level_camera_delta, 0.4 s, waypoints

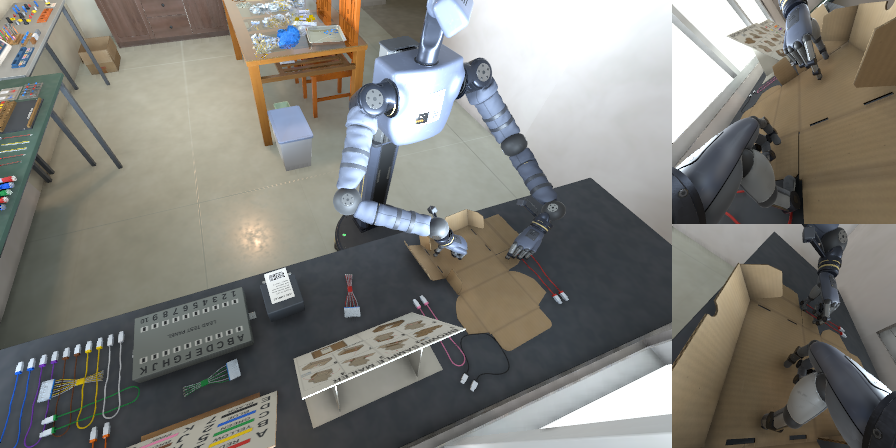R 455 996 616, 1 100 0, 100 -1 9, 54, tips 16 -4 124, 15 87 125, 6 44 71, -10 41 63, -21 40 57. L 696 1007 617, -16 97 -16, 71 23 67, 32, tips 16 -13 108, 16 -78 107, 6 -44 74, -10 -40 66, -21 -39 60. Base. Camera 1012, 2 80 60, 100 -2 0

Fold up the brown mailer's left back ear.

R495522498501500502485t499509501i501501501m500500499r500500499l501499500 L492505492500500502486t500496499i499499500m500500500r500500499l500500500
